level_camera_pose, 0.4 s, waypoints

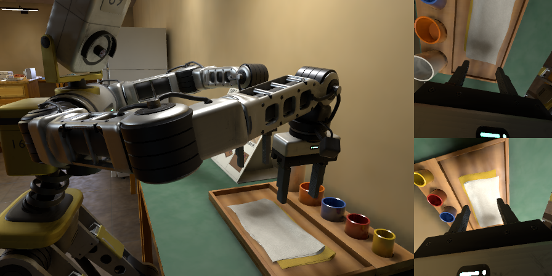R 176 257 527, -3 99 10, -95 1 -31, 60. L 117 256 711, 3 99 -10, -95 0 -31, 59. Base. Camera 399, 0 27 96, 100 0 0
R544564382497599510405501469060 L529564428503599490405500469059 B500500500

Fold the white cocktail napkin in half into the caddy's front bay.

R532552378497599510405500470060 L517552424503599490405500469059
